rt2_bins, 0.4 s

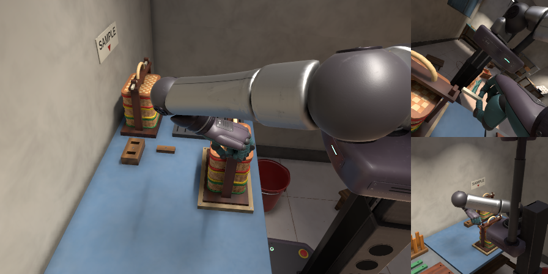R 354 55 256, -24 -2 -97, -97 -9 24, 0, tips 18 38 105, 19 55 108, 7 44 64, -9 41 58, -20 38 54. Base. Camera 398 548 717, 6 -77 -63, -99 -13 6

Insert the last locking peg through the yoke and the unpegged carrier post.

0 128 128 117 128 127 127 255 128 128 128 128 128 128 128 128 128 128 128 128 128 128 128 128 128 128
